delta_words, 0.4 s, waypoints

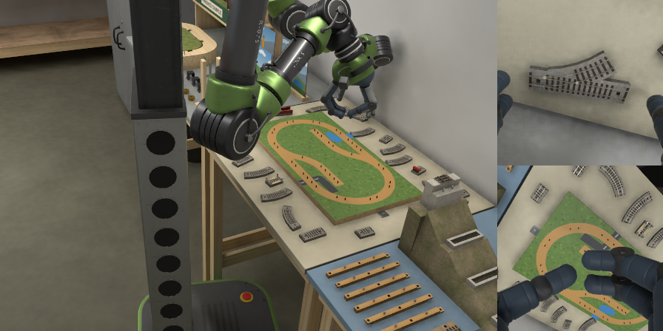R 246 535 1020, 0 100 0, -94 0 34, 5, tips 0 -11 129, 12 10 131, -12 10 131. L 402 771 1561, 6 100 6, -63 0 77, 124, tips 0 71 146, 12 -70 147, -12 -70 147. Base. Camera 1663, 2 55 83, 100 -4 0

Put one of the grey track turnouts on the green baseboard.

R right 0 tipaway 0t500499500i500500500m500500500 L down 29 tipaway 0 close 1t500500500i500500500m500500500 B500500500
